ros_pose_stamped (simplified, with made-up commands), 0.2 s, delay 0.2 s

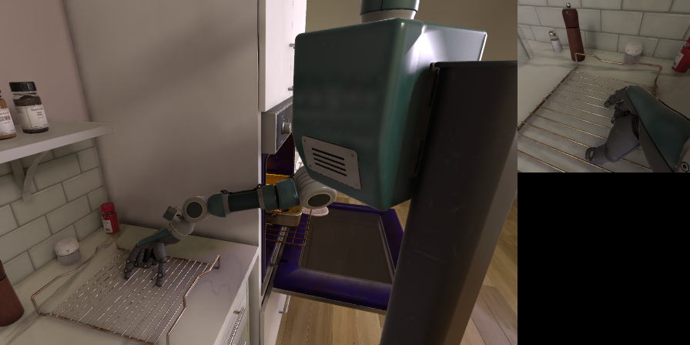R 412 343 19, -39 43 -81, 73 68 0, 54, tips 15 0 124, 15 94 125, 6 44 74, -10 40 66, -22 39 59. Camera -220 384 525, 79 -49 -36, -53 -85 0
pose: {position: {x: 0.4122, y: 0.3434, z: 0.0193}, orientation: {x: -0.382, y: -0.872, z: -0.123, w: 0.280}}
gripper: {position: 0.0540}
thumb: {thumb_x: 0.0152, thumb_y: -0.0002, thumb_z: 0.1241}
index: {index_x: 0.0153, index_y: 0.0940, index_z: 0.1251}
middle: {middle_x: 0.0058, middle_y: 0.0436, middle_z: 0.0742}
ring: {ring_x: -0.0101, ring_y: 0.0402, ring_z: 0.0664}
little: {little_x: -0.0216, little_y: 0.0391, little_z: 0.0593}

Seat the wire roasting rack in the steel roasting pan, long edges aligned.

pose: {position: {x: 0.4122, y: 0.3431, z: 0.0095}, orientation: {x: -0.381, y: -0.872, z: -0.124, w: 0.280}}
thumb: {thumb_x: 0.0152, thumb_y: -0.0001, thumb_z: 0.1241}
index: {index_x: 0.0153, index_y: 0.0941, index_z: 0.1251}
middle: {middle_x: 0.0058, middle_y: 0.0437, middle_z: 0.0742}
ring: {ring_x: -0.0102, ring_y: 0.0398, ring_z: 0.0660}
little: {little_x: -0.0208, little_y: 0.0386, little_z: 0.0595}
